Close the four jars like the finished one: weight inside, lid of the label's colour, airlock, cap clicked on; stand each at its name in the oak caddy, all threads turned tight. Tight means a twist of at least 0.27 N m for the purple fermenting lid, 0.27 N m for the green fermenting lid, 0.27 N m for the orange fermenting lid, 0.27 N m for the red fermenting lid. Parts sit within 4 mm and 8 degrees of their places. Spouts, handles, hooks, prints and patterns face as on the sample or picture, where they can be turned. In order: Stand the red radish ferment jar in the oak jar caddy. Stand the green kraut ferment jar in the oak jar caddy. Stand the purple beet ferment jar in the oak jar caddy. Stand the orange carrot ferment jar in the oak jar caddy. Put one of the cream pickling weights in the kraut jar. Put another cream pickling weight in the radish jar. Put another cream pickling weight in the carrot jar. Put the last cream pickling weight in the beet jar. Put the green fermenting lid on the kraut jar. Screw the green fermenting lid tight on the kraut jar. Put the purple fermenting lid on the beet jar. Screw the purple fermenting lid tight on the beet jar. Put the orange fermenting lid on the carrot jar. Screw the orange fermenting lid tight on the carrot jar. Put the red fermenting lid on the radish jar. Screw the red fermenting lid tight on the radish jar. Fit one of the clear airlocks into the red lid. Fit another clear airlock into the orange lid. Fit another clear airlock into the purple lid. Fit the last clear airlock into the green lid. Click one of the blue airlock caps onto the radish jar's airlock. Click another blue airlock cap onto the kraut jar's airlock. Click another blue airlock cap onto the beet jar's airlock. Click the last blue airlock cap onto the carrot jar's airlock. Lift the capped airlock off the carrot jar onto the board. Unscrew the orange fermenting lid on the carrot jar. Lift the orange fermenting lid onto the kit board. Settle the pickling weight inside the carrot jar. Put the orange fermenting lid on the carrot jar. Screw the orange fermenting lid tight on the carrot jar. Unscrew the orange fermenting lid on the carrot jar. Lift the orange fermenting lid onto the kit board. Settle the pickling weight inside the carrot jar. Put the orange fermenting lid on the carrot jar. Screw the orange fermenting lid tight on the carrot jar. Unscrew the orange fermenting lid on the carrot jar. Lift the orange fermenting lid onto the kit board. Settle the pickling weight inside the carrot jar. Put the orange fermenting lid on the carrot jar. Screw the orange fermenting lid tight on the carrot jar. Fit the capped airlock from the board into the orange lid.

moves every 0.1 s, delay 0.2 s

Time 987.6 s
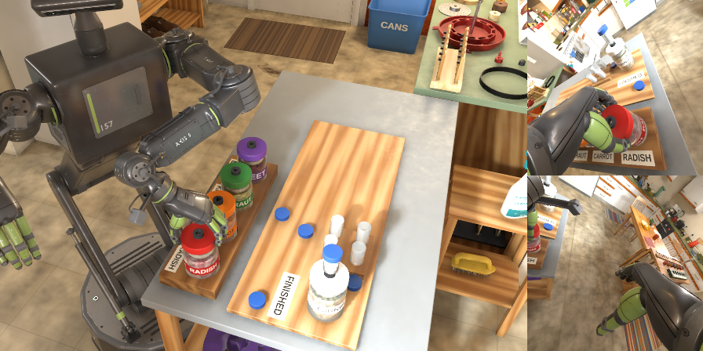C543 R391679400500600500565500424096t515488623i521606624m504606625r487607622l472604602e313673422 L468716428501600501400501499072t516497624i521411625m504408625r488411621l473413609e489657487

L497501504500544501500t497488500i500504501r501502500
L496501505500549500500t498480499i500508500m501506499r500503500e534507527
L497500506500550500500t498473498i500512500m501508500r500504500e534509530
L498500506500550500500t498472498m500509500e532505533
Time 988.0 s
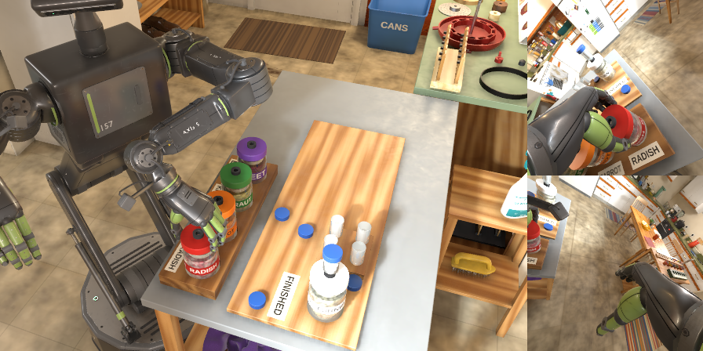C543 R391679400500600500565500424096t515488623i521606624m504606625r487607622l472604602e313674422 L467716428500600500410500544072t516497625i521411625m504408625r488411621l473413609e497655493

L498501506500551500500t497476498i500511500e529506533
L499501506500551500500t497478498i500509500m500508499e526507533
L500501507500549500500t497480499i500508500
L501500506500546500500t497482499m501507499
